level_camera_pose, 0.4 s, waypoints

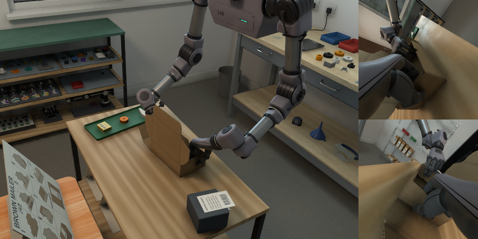R -17 943 1264, 15 96 -25, 61 -29 -74, 0, tips 14 43 123, 21 54 126, 5 55 126, -12 42 56, -28 40 50. L 105 918 1106, -37 91 -16, 60 11 -80, 20, tips 14 -28 123, 22 -64 124, 5 -62 122, -12 -41 60, -27 -39 54. Base. Camera 1742, 2 54 84, 100 -4 0
R496736566515596475561471426000t500500500i500500500m500500500r500500500l500500500 L526729527463591484560511420020t500500500i500500500m500500500r500500500l500500500 B500500500

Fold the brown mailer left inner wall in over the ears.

R496738567517596476560471426000t504526487i499483492m500486492l500499501 L527730526456589486557516419000t504475493i499511498m500508499
